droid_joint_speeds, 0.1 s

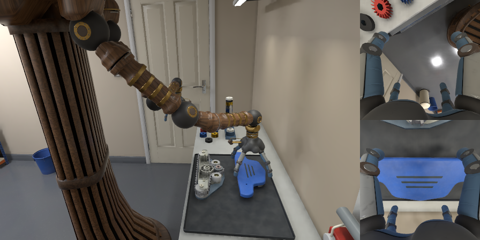R joints 12 39 -50 50 30 -79 -3, 761 -123 75, 0 0 -100, 89 46 0, 195, tips 0 -118 174, 120 0 173, 0 119 174, -120 0 173. L joints -27 28 89 98 -28 -98 24, 481 552 143, 0 0 -100, 0 -100 0, 195, tips 0 110 179, 110 0 179, 0 -110 179, -110 0 179. Torso joints 623. Base. Camera 252 -1084 775, 13 92 -37, 98 -17 -6

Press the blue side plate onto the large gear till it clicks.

[-0.15, 0.04, 0.05, -0.37, 0.04, 0.27, -0.08, 0.00, 0.000, 0.000, 0.000, -0.026, 0.000, 0.016, 0.000, -0.023, 0.014, 0.027, 0.000, 0.016, 0.00, 0.00, 0.00, 0.00, 0.00, 0.00, 0.00, 0.00, 0.000, 0.000, 0.000, 0.000, 0.000, 0.000, 0.000, 0.000, 0.000, 0.000, 0.000, 0.000, 0.001, 0.000, 0.000, 0.00]
